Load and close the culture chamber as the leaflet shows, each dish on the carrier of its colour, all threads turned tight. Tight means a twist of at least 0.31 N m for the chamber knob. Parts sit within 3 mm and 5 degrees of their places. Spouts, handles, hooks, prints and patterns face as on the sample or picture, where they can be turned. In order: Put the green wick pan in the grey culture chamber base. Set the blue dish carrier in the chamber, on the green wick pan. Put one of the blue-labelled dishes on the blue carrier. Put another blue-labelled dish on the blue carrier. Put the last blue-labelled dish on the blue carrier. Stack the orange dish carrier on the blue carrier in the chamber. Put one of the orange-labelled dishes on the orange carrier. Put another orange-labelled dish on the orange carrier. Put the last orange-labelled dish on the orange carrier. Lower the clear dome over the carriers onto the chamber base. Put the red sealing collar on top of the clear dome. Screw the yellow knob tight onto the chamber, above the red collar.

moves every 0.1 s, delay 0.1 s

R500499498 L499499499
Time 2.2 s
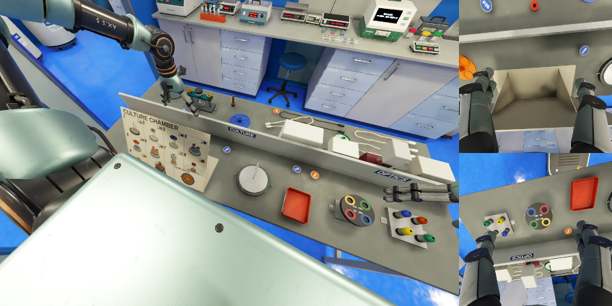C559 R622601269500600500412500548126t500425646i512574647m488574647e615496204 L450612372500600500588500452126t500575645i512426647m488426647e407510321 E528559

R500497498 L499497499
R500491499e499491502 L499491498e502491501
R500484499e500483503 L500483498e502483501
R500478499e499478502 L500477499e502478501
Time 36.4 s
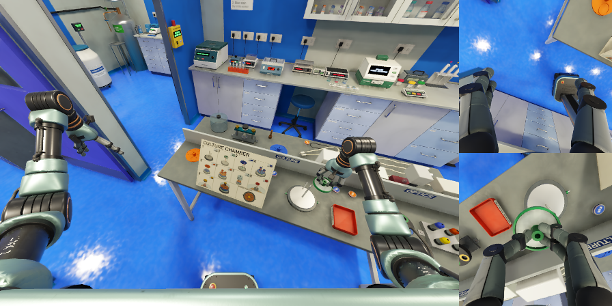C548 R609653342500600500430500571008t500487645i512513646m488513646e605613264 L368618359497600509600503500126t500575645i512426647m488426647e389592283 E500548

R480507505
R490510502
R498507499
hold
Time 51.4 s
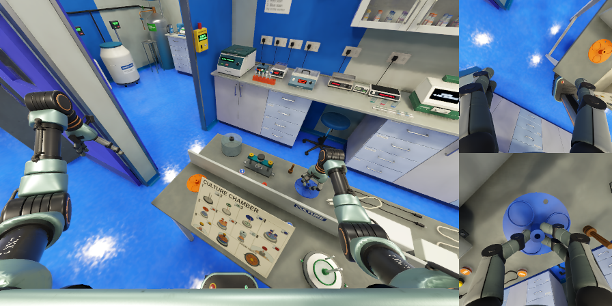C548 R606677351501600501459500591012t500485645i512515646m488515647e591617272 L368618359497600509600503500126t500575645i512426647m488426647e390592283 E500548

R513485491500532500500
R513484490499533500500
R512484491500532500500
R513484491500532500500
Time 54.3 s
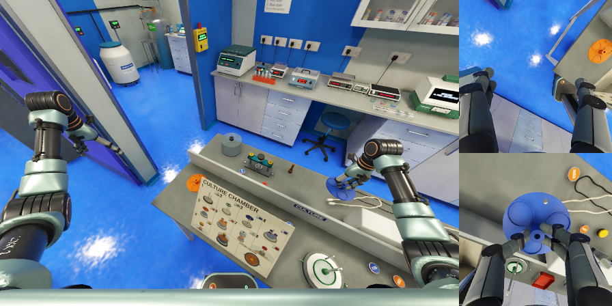C548 R628652336500600500600500500012t500485645i512515646m488514646e616605258 L368618358497600509600503500126t500575645i512426647m488426647e389592282 E500548

B466512487
R498495492 B456515483
B448518480
B443520478
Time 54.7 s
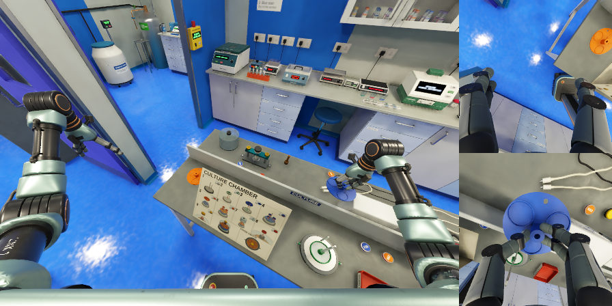C548 R628652336500600500600500500012t500485645i512515646m488514646e617605260 L367618358497600509600503500126t500575645i512426647m488426647e389592283 E500548

B440522477
B441521477
B443521477
B449518480
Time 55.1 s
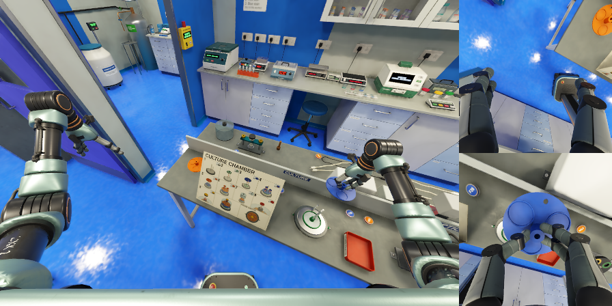C548 R628652337500600500600500500012t500485645i512515646m488514646e617605263 L368618359497600509600503500126t500575645i512426647m488426647e390592286 E500548

B456516483
B465512486
B476508490
B487504495
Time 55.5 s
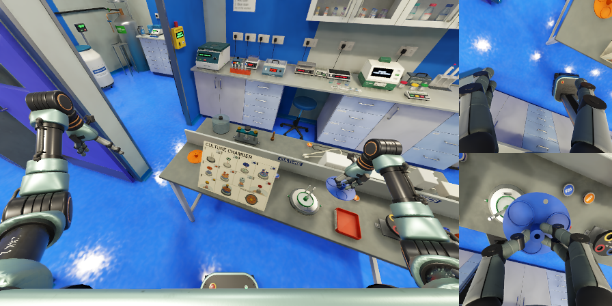C548 R628651338500600501600500500012t500485645i512515646m488514646e616605263 L368618360497600510600503500126t500575645i512426647m488426647e391592287 E500548

hold
hold
hold
hold
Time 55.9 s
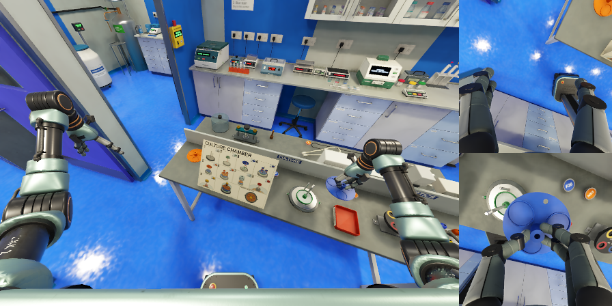C548 R628652337500600500600500500012t500485645i512515646m488514646e615605259 L368619359497600509600503500126t500575645i512426647m488426647e390592283 E500548

hold
hold
hold
hold
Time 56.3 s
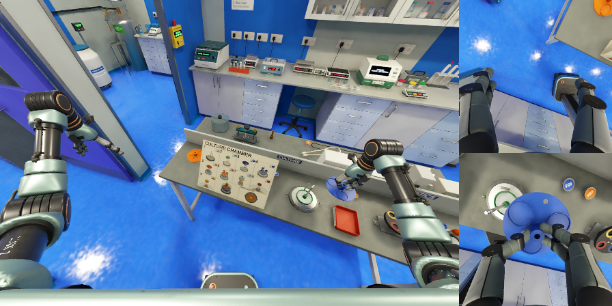C548 R628651337500600500600500500012t500485645i512515646m488514646e616605259 L368618359497600509600503500126t500575645i512426647m488426647e389592283 E500548

hold
hold
R502500496500501500500
R504501492500502500500
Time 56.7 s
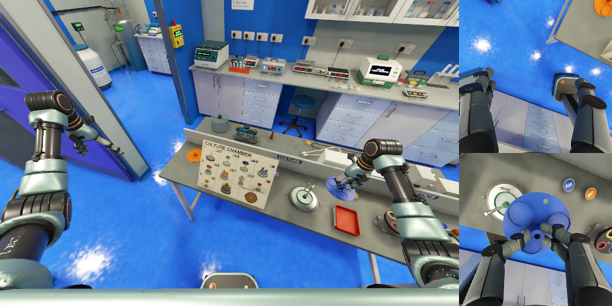C548 R628652337500600500600500500012t500485645i512515646m488514646e616605258 L368618359497600509600503500126t500575645i512426647m488426647e390592283 E500548

R503500493500502500500
hold
hold
hold
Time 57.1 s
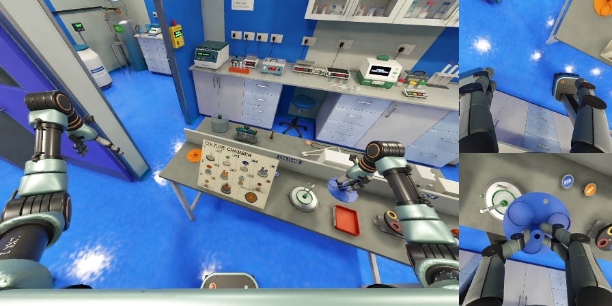C548 R629652335500600500600500498012t500485645i512515646m488514646e617604257 L368618359497600509600503500126t500575645i512426647m488426647e389592283 E500548

hold
hold
R487498502
R474499507501499500500
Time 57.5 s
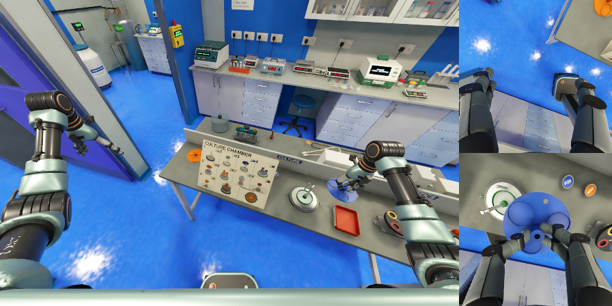C548 R629652335500600500600500498012t500485645i512515646m488514646e617604257 L368618359497600509600503500126t500575645i512426647m488426647e389592283 E500548

R465499511501498500500
R463498512500498500500
R464498511
R468499509500499500500
